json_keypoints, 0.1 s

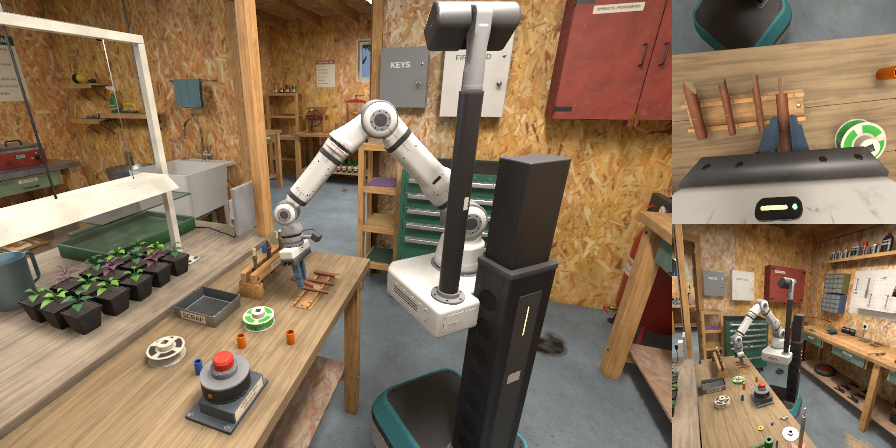R 203 482 851, -17 -11 -98, -72 69 5, 14. Base. Camera -723 744 1401, 87 -36 -35, -38 -92 -1
{"arm": {"points": [223.5, 494.4, 968.3, 215.0, 469.8, 849.9, 190.2, 493.4, 851.7]}, "base": [0.0, 0.0, 0.000]}

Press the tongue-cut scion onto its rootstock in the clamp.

{"arm": {"points": [240.8, 471.0, 994.1, 237.8, 472.7, 873.7, 223.4, 486.4, 875.9]}}
